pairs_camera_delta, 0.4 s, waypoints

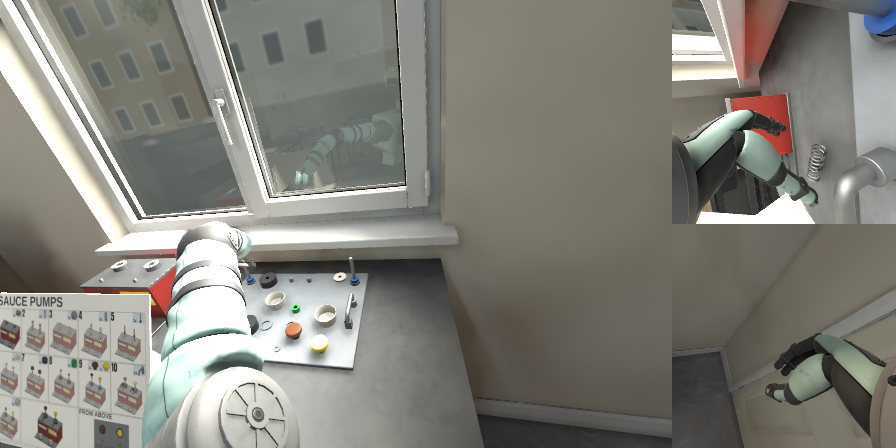R 628 27 128, 17 88 45, 92 -31 24, 22, tips 13 22 105, 20 56 105, 5 57 106. L -399 209 776, -30 95 -11, 76 16 -63, 81, tips 12 11 103, 20 -86 105, 6 -89 106. Base. Head 59 20. Camera 511, -17 -88 -44

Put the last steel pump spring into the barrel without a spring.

R: position x=+0 y=+0 z=+0 grip=+1 thumb thumb_x=+0 thumb_y=+0 thumb_z=+0 index index_x=+0 index_y=+0 index_z=+1 middle middle_x=+0 middle_y=+0 middle_z=+0 | L: grip=-24 thumb thumb_x=+0 thumb_y=-19 thumb_z=+1 index index_x=+0 index_y=+11 index_z=+0 middle middle_x=+0 middle_y=+13 middle_z=+0 | base forward=+0 left=+0 turn_left=+0.0
